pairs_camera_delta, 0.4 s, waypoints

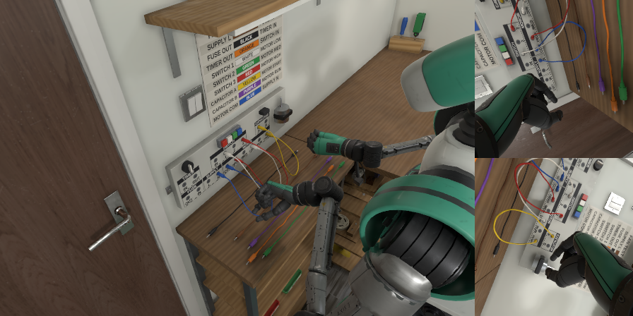R 274 -64 1096, -11 -39 91, -99 8 -8, 7, tips 15 31 124, 16 63 125, 6 43 74, -10 41 66, -22 39 60. L 59 160 893, -76 63 13, 27 50 -83, 8, tips 15 -31 124, 15 -63 125, 7 -44 74, -10 -40 66, -21 -39 60. Base. Camera 831, -9 -77 -63

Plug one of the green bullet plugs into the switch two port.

R: position x=+94 y=+25 z=+45 rotation rx=-4.2 ry=+15.8 rz=+22.9 grip=+1 thumb thumb_x=+0 thumb_y=+0 thumb_z=+0 index index_x=+0 index_y=+0 index_z=+0 middle middle_x=+0 middle_y=+0 middle_z=+0 ring ring_x=+0 ring_y=+0 ring_z=-1 little little_x=+0 little_y=+0 little_z=+0 | L: position x=+24 y=+49 z=+9 rotation rx=+4.6 ry=-16.5 rz=-11.4 grip=+1 thumb thumb_x=+0 thumb_y=+0 thumb_z=+0 index index_x=+0 index_y=+0 index_z=+0 middle middle_x=+0 middle_y=+0 middle_z=+0 ring ring_x=+0 ring_y=+0 ring_z=+0 little little_x=+0 little_y=+0 little_z=+0 | base forward=+0 left=+0 turn_left=+0.0
